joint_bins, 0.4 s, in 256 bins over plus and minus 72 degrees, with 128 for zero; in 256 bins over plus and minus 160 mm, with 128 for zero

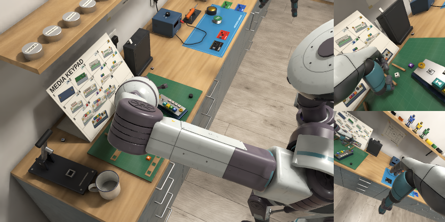R joints 102 132 -47 130 112 -70 12, 327 -560 405, 0 0 -100, 100 -9 0, 119, tips 21 -14 152, 30 130 154, 6 130 155. L joints 136 17 -131 98 54 -30 79, 789 -88 48, 7 -4 -100, -85 52 -8, 9, tips 24 -37 133, 26 -79 135, 8 -54 92. Torso joints 438. Camera 261 696 1097, 27 -58 -77, -90 -43 1

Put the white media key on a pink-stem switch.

128 128 128 128 128 128 128 255 128 128 128 128 128 128 128 128 128 121 131 134 127 125 123 125 21 128 128 128 128 128 128 128 128 128 129
